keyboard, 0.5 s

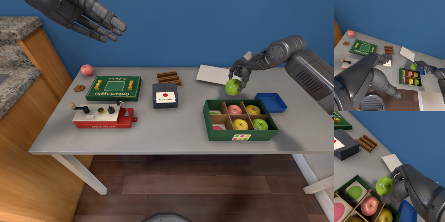R 286 410 520, -7 100 -1, -24 0 97, 39, tips 15 8 125, 15 80 125, 6 44 64, -10 41 57, -21 40 52. L -97 121 336, 81 59 3, 28 -35 -89, 96, tips 15 12 123, 21 -106 124, 4 -106 125, -13 -107 122, -28 -104 102. Base. Head 0 46. Camera 571, 0 75 66, 100 0 0

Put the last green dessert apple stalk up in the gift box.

R> a58 r10 s48 q26 x15 middle 0 1 -1 ring 0 2 0 little 0 1 -1
